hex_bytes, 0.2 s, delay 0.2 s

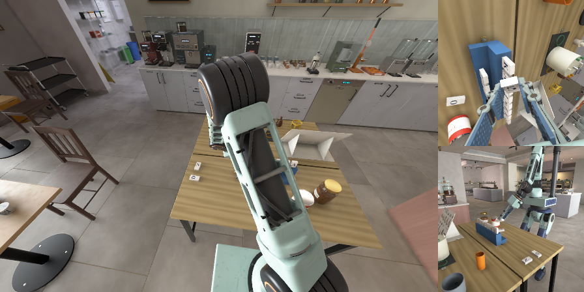R 126 609 544, 47 78 42, -15 -40 91, 31. Base. Camera 821, 0 71 70, 100 0 0

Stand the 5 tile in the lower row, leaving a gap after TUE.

71C79388986784D9C3D8A800800800
